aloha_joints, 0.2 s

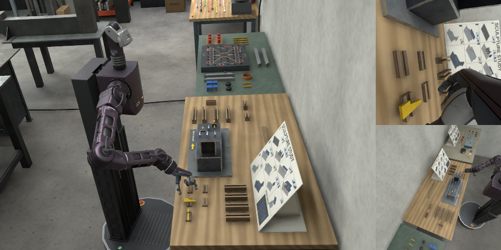R joints 27 75 -67 122 1 -48 37, 424 -310 71, 31 -47 -83, 83 55 0, 43, tips 13 2 105, 13 77 105, 5 37 63, -8 34 55, -18 33 50. Torso joints 771. Base. Camera 805 -1489 1246, -24 80 -56, 97 24 -7
[0.478, 1.307, -1.166, 2.127, 0.023, -0.846, 0.639, 0.53, 0.013, 0.002, 0.105, 0.013, 0.077, 0.105, 0.005, 0.037, 0.063, -0.008, 0.034, 0.055, -0.018, 0.033, 0.050, 0.771, 0.000, 0.000, 0.000]

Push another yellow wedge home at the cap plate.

[0.422, 1.153, -1.106, 2.138, -0.092, -1.212, 0.689, 0.53, 0.013, 0.002, 0.105, 0.013, 0.077, 0.105, 0.005, 0.037, 0.062, -0.008, 0.034, 0.055, -0.018, 0.033, 0.050, 0.771, 0.000, 0.000, 0.000]
